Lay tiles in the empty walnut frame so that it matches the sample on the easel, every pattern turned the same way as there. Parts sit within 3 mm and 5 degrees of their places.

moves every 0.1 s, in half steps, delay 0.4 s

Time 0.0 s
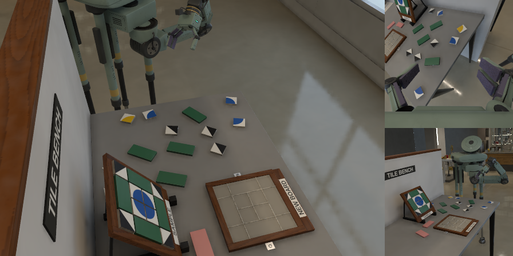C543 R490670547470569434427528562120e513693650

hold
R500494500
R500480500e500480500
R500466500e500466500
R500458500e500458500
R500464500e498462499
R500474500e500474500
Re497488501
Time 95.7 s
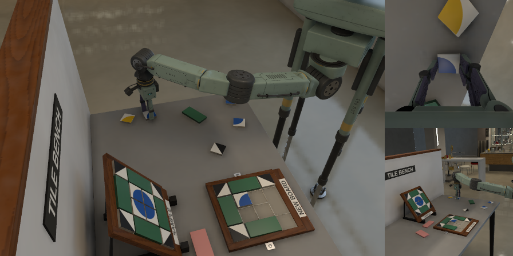C543 R458717499500600500457500590048e543661468

R500494500
R503484497502498501500
R511468487502492507500
R519460471500486513500
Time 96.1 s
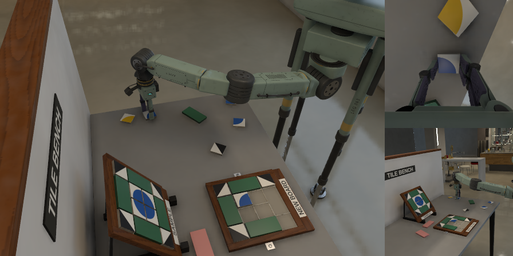C543 R458717499500600500457500590047e543661468

R536458447499484521500
R552464427500486530500
R561470413498488535500
R563476414497492533500e611482391
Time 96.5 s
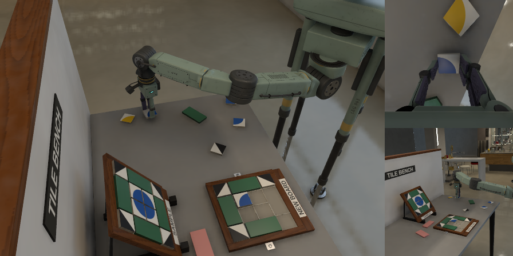C543 R461711496494600500452498587047e547657461

R561484418496488530500
R563486414496480528500
R563488414500472519500
R562490416506466508500
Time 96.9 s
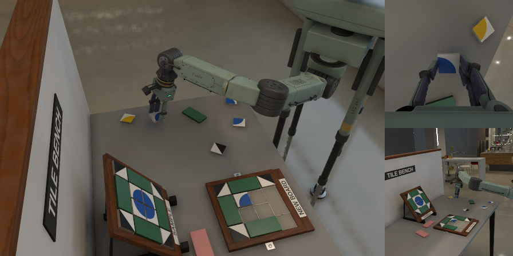C543 R473704479470595496446486583047e569651435

R559492419508464503500
R561494418508464501500
R562496416508462501500
R561496418506462500500
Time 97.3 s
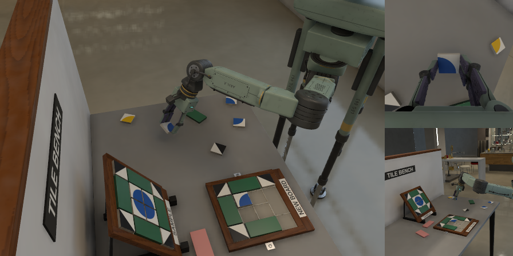C543 R487701460457589488433477571047e591648422

R561496418506464500500
R561498418508464503500
R561500418508462503500
R564498415506462502500
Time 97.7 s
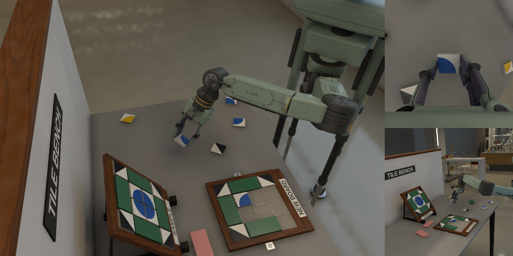C543 R501700442460590482416472547047e608647417

R564498417506464500500
R564502417510464495500
R564504417513470488500
R566504417518476481500
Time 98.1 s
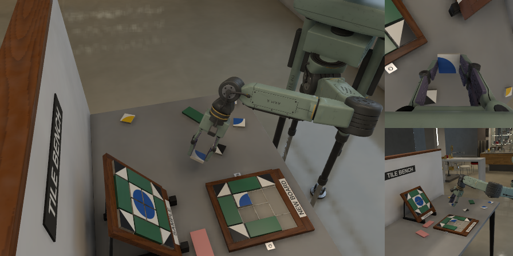C543 R514700423464590476407468521047e624647415

R568506416521484476500e510512497
R567508414522488474500e498514495
R566512415524486475500e493514495
R562514422523482478500
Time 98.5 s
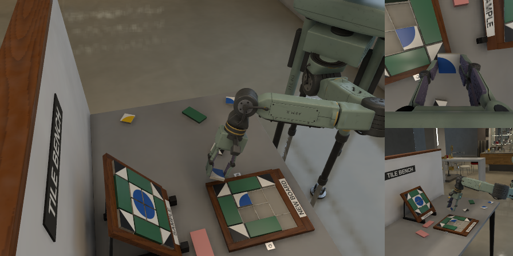C543 R529700405477595478403475496047e633647415

R550516437518482485500
R534520457512484491500
R516522480504490495500
R504520495
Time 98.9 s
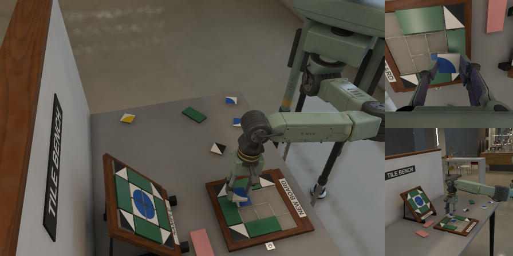C543 R543703386496600495402495482047e632651414

R498512499
R500506500
hold
hold
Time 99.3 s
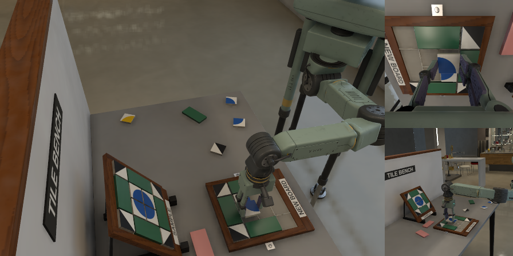C543 R548707380500600501403501474047e632653413

hold
R499510502
R499518502
R500520500
R500516500
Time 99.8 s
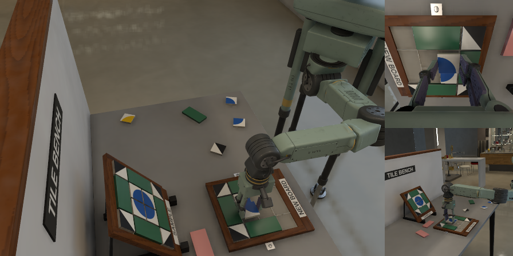C543 R548708380500600500403500474047e632654413

R500510500
R500504500
R500502500
hold
